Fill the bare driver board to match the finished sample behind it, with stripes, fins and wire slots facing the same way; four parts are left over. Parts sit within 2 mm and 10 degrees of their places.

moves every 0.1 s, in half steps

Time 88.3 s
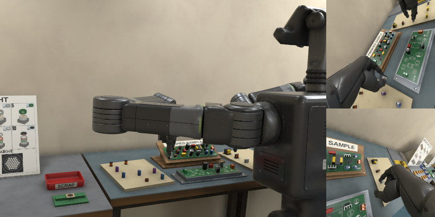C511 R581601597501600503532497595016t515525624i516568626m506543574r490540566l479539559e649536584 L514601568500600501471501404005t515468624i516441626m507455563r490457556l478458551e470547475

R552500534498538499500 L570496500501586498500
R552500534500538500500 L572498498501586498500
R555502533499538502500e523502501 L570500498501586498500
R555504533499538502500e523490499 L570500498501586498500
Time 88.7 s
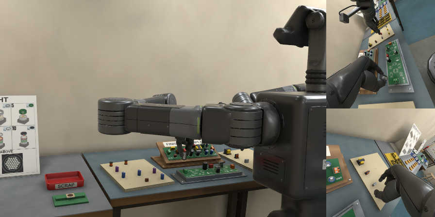C511 R591601604501600501555498583016t515525624i516568626m506543574r490540566l479539559e654537584 L527601567502600501423502436005t515468624i516441626m507455563r490457556l478458551e472550484

R552504534499536502500e520484498 L570500498501584498500
R550504533500536500500e513488498 L570502498500584500500
R551510531500536500500 L568506497500584500500
R549512531500536500500 L564508498500580500500e549512583
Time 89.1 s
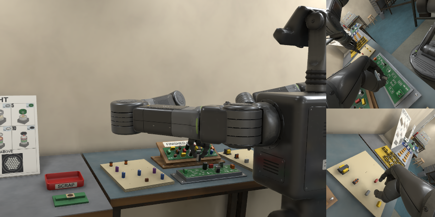C511 R601603611501600501574499567016t515525624i516568626m506543574r490540566l479539559e657535584 L541601567502600500401502489005t515468624i516441626m507455563r490457556l478458551e479554500

R542512526499530502500 L556510497500570500500e548510572
R534510519499524502500 L545510498500556500500t503484495e545510561
R522508511500518500500 L530508497500538500500e533508540
R511506506 L518506497500522500500e521504526
